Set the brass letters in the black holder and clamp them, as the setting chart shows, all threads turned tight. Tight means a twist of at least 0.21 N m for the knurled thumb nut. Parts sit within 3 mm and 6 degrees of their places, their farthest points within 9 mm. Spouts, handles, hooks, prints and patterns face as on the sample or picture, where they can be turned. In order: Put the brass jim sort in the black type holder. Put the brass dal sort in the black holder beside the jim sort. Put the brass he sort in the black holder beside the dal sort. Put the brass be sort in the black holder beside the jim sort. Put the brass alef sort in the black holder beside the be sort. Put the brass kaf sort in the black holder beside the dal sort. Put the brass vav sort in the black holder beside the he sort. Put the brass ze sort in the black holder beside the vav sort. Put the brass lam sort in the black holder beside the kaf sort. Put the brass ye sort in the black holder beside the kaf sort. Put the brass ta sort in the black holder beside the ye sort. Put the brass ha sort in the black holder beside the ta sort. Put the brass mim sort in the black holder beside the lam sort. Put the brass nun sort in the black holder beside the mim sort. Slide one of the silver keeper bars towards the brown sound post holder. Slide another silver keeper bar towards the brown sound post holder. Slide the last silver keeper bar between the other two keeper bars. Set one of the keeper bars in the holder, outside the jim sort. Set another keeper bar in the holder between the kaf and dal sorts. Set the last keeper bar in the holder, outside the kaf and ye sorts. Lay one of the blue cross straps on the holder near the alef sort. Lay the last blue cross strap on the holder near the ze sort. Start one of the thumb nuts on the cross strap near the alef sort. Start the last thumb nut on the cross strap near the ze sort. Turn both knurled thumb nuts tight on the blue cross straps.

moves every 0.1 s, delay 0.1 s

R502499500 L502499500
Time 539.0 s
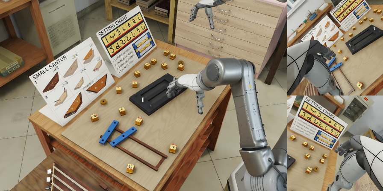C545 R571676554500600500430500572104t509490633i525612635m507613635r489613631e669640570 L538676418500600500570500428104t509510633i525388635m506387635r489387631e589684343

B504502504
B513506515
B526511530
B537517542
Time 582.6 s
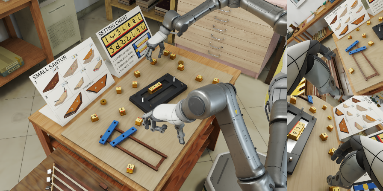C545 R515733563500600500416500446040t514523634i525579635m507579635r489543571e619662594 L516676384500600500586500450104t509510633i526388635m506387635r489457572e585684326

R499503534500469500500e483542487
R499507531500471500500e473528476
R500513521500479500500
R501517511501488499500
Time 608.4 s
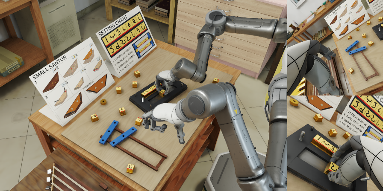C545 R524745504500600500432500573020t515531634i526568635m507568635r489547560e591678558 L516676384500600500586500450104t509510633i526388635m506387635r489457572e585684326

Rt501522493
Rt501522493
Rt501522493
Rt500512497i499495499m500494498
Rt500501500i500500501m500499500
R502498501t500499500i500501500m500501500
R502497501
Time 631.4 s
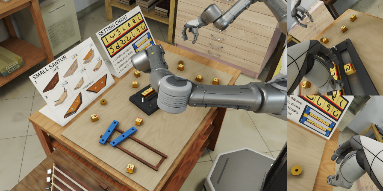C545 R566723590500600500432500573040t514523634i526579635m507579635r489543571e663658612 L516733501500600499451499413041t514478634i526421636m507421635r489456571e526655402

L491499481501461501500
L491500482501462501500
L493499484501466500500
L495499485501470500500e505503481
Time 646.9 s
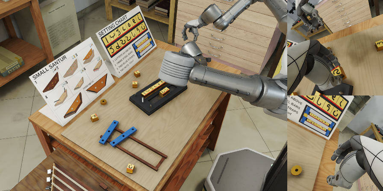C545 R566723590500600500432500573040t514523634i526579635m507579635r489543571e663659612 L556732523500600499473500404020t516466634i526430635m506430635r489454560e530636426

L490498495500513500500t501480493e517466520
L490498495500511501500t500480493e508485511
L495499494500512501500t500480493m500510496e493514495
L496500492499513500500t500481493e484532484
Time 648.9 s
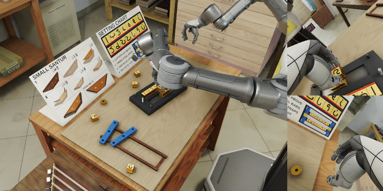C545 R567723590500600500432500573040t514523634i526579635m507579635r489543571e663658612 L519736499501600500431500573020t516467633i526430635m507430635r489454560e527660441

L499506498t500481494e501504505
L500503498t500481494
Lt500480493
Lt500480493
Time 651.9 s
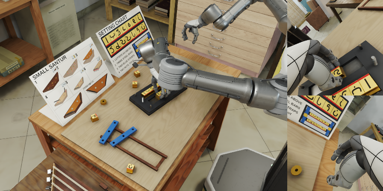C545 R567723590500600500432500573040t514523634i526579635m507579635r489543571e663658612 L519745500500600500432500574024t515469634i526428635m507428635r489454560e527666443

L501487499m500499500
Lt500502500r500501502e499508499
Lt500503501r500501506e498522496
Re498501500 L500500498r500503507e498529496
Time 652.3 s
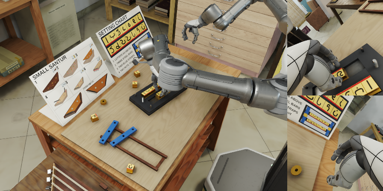C545 R567724590500600500432500573040t514523634i526579635m507579635r489543571e663658612 L519741500500600500432500574027t515471634i526428635m507427635r489455564e526668441

Re498501500 L500497498t499504501i500497500m500498500r500502507e499524497
L499486498500497500500t499506500i500494500m500494500r500501505e499500500
L497477497500493500500t499506500i500494500r500500504e500482501
L491478495500484500500
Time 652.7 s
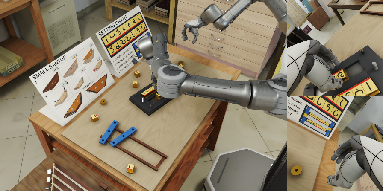C545 R566723590500600500432500573040t514523634i526579635m507579635r489543571e663658612 L518736499500600500429500570037t514476634i526423635m507422635r489457570e526669439

L485487492500474500500
L479494489500467500500
L477499488500463500500e497501482
L476500488501461500500e497501478
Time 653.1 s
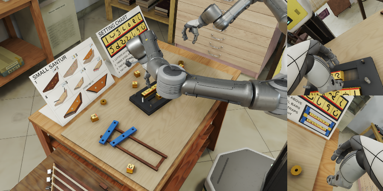C545 R566723590500600500432500573040t514523634i526579635m507579635r489543571e663658612 L510733496500600499405500531040t514478634i526421635m507421635r489457571e525667432

L476500488501460500500e498501474
L477499487501460500500e497500473
L476499488501461500500e499499472
L476499488500461500500e500499472
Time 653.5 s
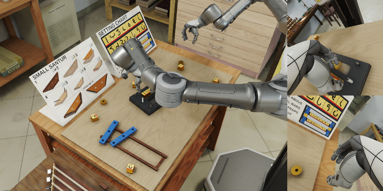C545 R567723590500600500432500573040t514523634i526579635m507579635r489543571e664658612 L499733491500600500404500472040t514478634i526421635m507421635r489457571e524667419

L476499488500460500500e501497470
L477500488501460501500e502496467
L477499488501461501500e504496467
L477499488501460501500e504493470
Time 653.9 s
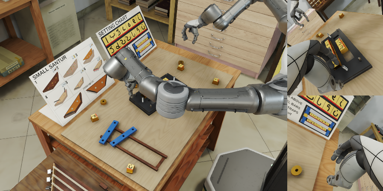C545 R566723590500600500432500573040t514523634i526579635m507579635r489543571e663658612 L488733486500600499437500423040t514478634i526421635m507421635r489457571e525664405

L477499488501460501500e505489473
L477499489501461501500e506487477
L477499489500461501500e507485481
L477499489500460501500e507481486
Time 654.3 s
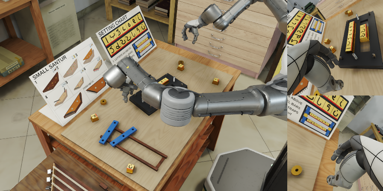C545 R566723590500600501432500573040t514523634i526579635m507579635r489543571e663658612 L478733481501600499491499400040t514478634i526421635m507421635r489457571e527658394

L477499489501460501500e506477493
L478499490501462501500
L479499490500464502500
L480499491499465502500e502482510
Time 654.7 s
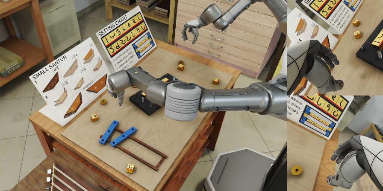C545 R566723590500600501432500573040t514523634i526579635m507579635r489543571e663658612 L467733477501600500548499412040t514478634i526421635m507421635r489457571e530647392

L482499491500465501500e499497505
L481500491500464501500e497508503
L478500490500463501500e495511508
L477499490500461501500
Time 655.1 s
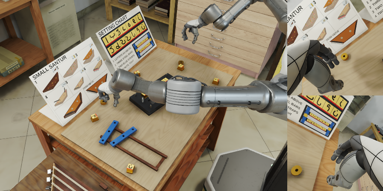C545 R566723590500600501432500573040t514523634i526579635m507579635r489543571e663658612 L456733472501600501590499456040t514478634i526421635m507421635r489457571e530647394

L477499490499460501500
L477499490499460501500
L477499491499461501500e492507537
L478501490498462501500e493509541
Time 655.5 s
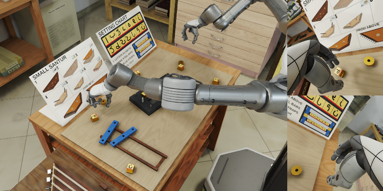C545 R566723590500600501432500573040t514523634i526579635m507579635r489543571e663658612 L445733467501600501599499514040t514478634i526421635m507421635r489457571e527650404

L481502491498465501500e493513542
L486508494498473501500e495516537
L492515496498483501500
L497517498499491501500
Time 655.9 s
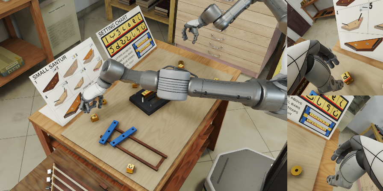C545 R566723590500600501432500573040t514523634i526579635m507579635r489543571e663658612 L440737465500600500589499546040t514478634i526421635m507421635r489457571e525656417

L500512499
L501507499499500500500
hold
hold
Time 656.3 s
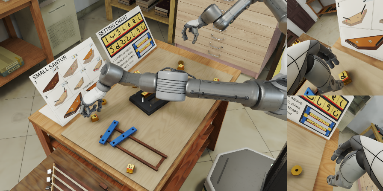C545 R566723590500600501432500573040t514523634i526579635m507579635r489543571e663658612 L439741465500600500587500548040t514478634i526421635m507421635r489457571e524659419

hold
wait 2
L502499500
hold
hold
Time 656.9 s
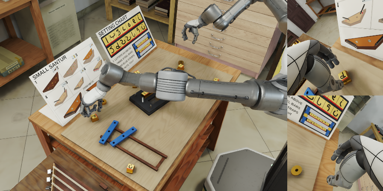C545 R566723590500600501432500573040t514523634i526579635m507579635r489543571e663658612 L439741465500600500588500548040t514478634i526421635m507421635r489457571e524659419

hold
L502504500t500497500i500503500m499503500
L502510500t500495500i500501500m499502500
L501514499t501488498i499504500m500505499r500500498
L501515499501500501500t500498500i500501500m500502500r500500501
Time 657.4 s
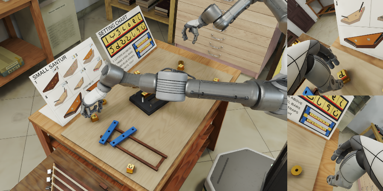C545 R566723590500600501432500573040t514523634i526579635m507579635r489543571e663658612 L440744465500600500588500548035t514474634i526423635m506423635r489457571e524661419

L501512499t500498500i500504500m500504500r500500501
L501507499t500500501i500504500m500504500r500500501
L502503499t500497500m500504500
Lt501497500i500504500m500504500
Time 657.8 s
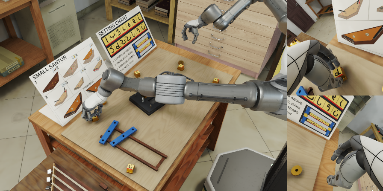C545 R566723590500600501432500573040t514523634i526579635m507579635r489543571e663658612 L439749465500600500588500548026t515471634i525427635m507428635r489457572e524664419

Lt501496500i500504500m500504500
Lt500501500i500504500m500499500
Lt500496499i500501500m500502499
Lt501487497i499504499m500506498r500500497
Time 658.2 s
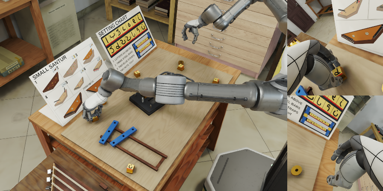C545 R566723590500600501432500573040t514523634i526579635m507579635r489543571e663658612 L440749465499600500588500548024t515470634i526430635m507430635r489457571e524664419

Lt502479493i499508497m500510496
L501498500t502478493i499510497m499510496r500500497
L501493500t502478493i499511497m499511496r500500497
L501486500500501500500t502479493r500500497e501492504
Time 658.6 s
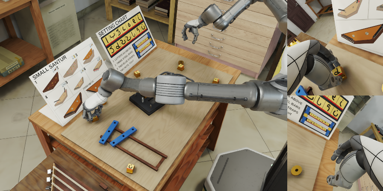C545 R566723590500600501432500573040t514523634i526579635m507579635r489543571e663658612 L440749465500600500588500548020t516467634i526431635m507431635r489457568e524663419

L504474500500502500500t502479493r500500497
L508463502500504500500t502478493r500499497
L518463505500508500500t502478493r500499497
L529470510500514500500t502478493r500499497
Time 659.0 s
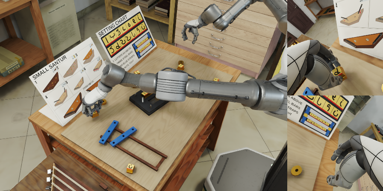C545 R566723590500600500432500573040t514523634i526579635m507579635r489543571e663658612 L442737466499600500590500544020t516467634i526431635m507431635r489456564e525653414

L540482515500520500500t502478493r500499497
L548492518500524499500t502478493e506485477
L552498520500526499500t502478493r500499499e506488479
L554499521500527499500t502478493r500498499e506491480
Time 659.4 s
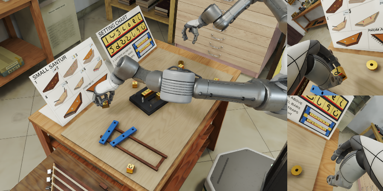C545 R566723590500600500432500573040t514523634i526579635m507579635r489543571e663658612 L459731473499600500599501515020t516467634i526431635m507431635r489455561e528646402

L555500521500528499500t502479493e505495483
L554499521500528499500t502479493e504497486
L554499521501527499500t502479493e503498489
L554500521501527498500t501479493e502499492
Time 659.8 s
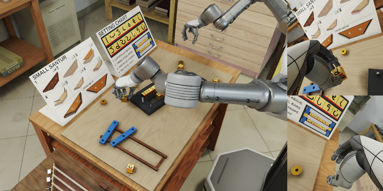C545 R566723590500600500432500573040t514523634i526579635m507579635r489543571e663658612 L485731483499600500595501469020t516467634i526431635m507431635r489453560e530643395

L554500520500527499500t501479493e502498496
L552500520500526499500t501479493
L546500517500523499500t501479493
L538502514500520499500t501479493
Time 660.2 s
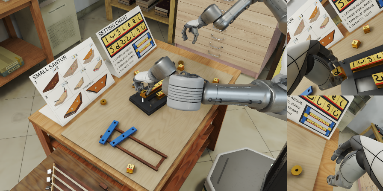C545 R566723590500600500432500573040t514523634i526579635m507579635r489543571e663659612 L505731491499600500580501440020t516467634i526431635m507431635r489453560e531643393

L526508510500514499500t501479493
L515514505501507499500t501479493
L506513502501503499500t501479493
L502510500t501479493
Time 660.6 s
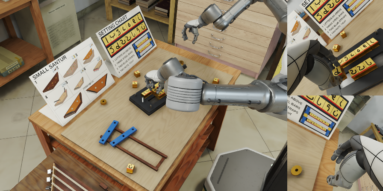C545 R566723590500600500432500573040t514523634i526579635m507579635r489543571e663659612 L514736494500600500568500427020t516467634i526431635m507431635r489453560e530647394

Lt501479493
Lt501479493
L501499499t501479493
Lt501479493
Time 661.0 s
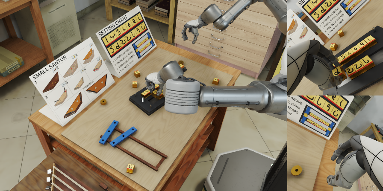C545 R566723590500600501432500573040t514523634i526579635m507579635r489543571e663658612 L514737494500600500568500426020t516467634i526431635m507431635r489453560e529648395

Lt501479493
Lt501479493
L501499500t501479493
L501502500500501500500t501479493
L501504500500502500500t501479493
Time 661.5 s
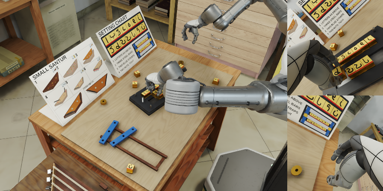C545 R566723590500600501432500573040t514523634i526579635m507579635r489543571e663658612 L514738495500600501568500426020t516467634i526431635m507431635r489453560e529648395

L500504500t501479493
L500504500t501479493
L501504499t501479493
L502504499t501479493
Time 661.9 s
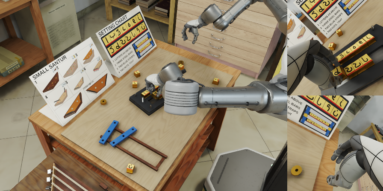C545 R566723590500600501432500573040t514523634i526579635m507579635r489543571e663658612 L514740495500600500566500425020t516467634i526431635m507431635r489453560e529650395

L502504500t501479493i498511496e498502506
L502504501t501479493
L501504500t501479493
L501504499t501479493
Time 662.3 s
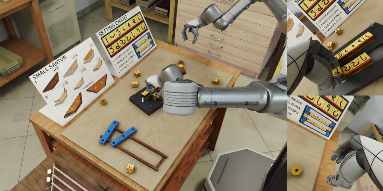C545 R566723590500600501432500573040t514523634i526579635m507579635r489543571e663658612 L514742495500600500567500425020t516467634i525431635m507431635r489453560e528651396

L501504499t501479493
L501504499t501479493
L501504499t501479493
L501503500t501479493
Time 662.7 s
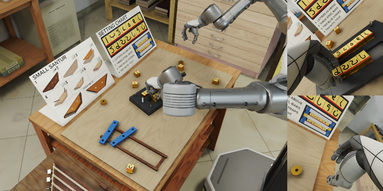C545 R566723590500600501432500573040t514523634i526579635m507579635r489543571e663658612 L514745495501600500567500425020t516468634i525431635m507431635r489453560e528653396

Lt500479493
Lt500478493i499510497
Lt500478493
Lt500478493
Lt500488497i499506499m500506498
Lt500499500i500501500m500501500
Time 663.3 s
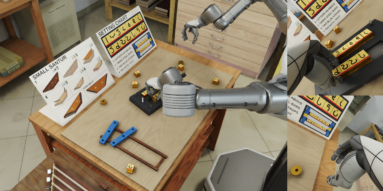C545 R566723590500600501432500573040t514523634i526579635m507579635r489543571e663658612 L514745495500600500567500425021t516468634i525431635m507431635r489453560e528653396

L501499499t500501500i500499500m500499500
L501498499499500500500
L501495499t500500499i500499500m500499500
L501489499t500500499i500499500m500499500
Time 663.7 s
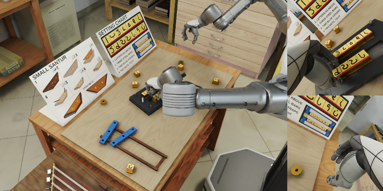C545 R566723590500600500432500573040t514523634i526579635m507579635r489543571e663658612 L514745495500600500567499425025t515470634i525429635m507429635r489453560e528652397

L500481501500500501500t500502500i500498500m500498500
L499474504t499506500i500494500m500494500r500501503
L496475511500501500500t499507500i500492500m500492500r500501505e503479512
L490483523500502500500t499506500i500494500r500501506
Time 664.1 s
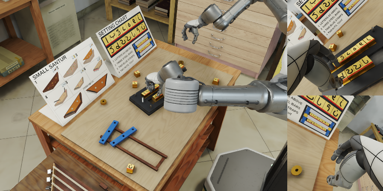C545 R567723590500600501432500573040t514523634i526579635m507579635r489543571e663658612 L513736497500600500566500425035t514475634i525424635m507424635r489454563e529645397

L484491535500504500500r500501506
L480497545500505500500r500501505
L478499550500505501500r500502504
L477499552500505501500r500502503e499501556
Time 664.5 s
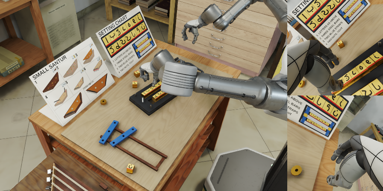C545 R566723590500600501432500573040t514523634i526579635m507579635r489543571e663658612 L505734515500600499561499421041t514478634i525421635m507421635r489455570e528644415

L477498552501505501500e503500558
L477498552501505501500e506503558
L478499549501504501500
L480503542501504501500
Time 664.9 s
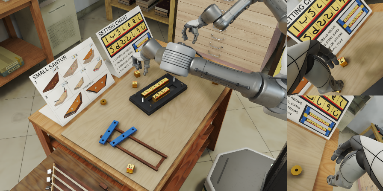C545 R567723590500600501432500573040t514523634i526579635m507579635r489543571e663658612 L495734538501600499555499417041t514478634i525421635m507421635r489457571e530644439

L484507532501503501500
L490514520
L495517509500501501500
L498514502
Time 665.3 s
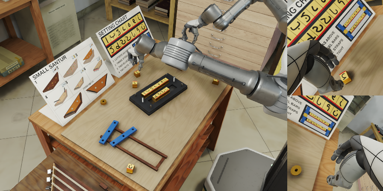C545 R567724590500600500432500573040t514523634i526579635m507579635r489543571e663658612 L490739548500600499552499415041t514478634i525421635m507421635r489457571e532651451

L501509499
hold
hold
hold
